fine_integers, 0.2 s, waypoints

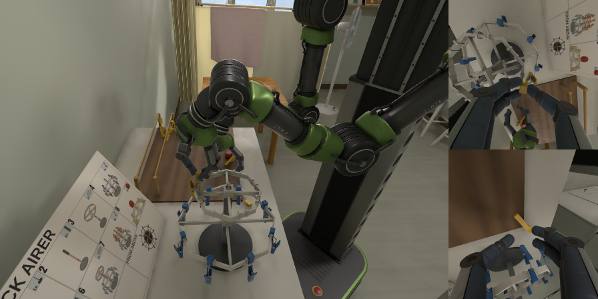R 412 -218 90, -7 51 -86, -79 49 36, 28, tips 0 -23 145, 12 22 147, -12 22 146. L 613 -123 266, -1 1 -100, 52 -85 -1, 6, tips 0 13 145, 12 -11 147, -12 -10 146. Base. Camera 869 262 662, -53 -61 -58, -77 64 3
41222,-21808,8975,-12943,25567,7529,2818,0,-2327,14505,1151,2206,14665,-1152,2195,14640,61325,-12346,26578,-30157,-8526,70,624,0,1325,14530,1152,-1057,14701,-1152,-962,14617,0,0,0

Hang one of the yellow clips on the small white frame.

41051,-20073,8190,-16643,24993,4487,2826,0,-2281,14494,1151,2235,14659,-1151,2123,14633,61347,-12365,26552,-30159,-8496,58,0,0,689,14256,1151,-467,14456,-1151,-584,14467,5,3,0
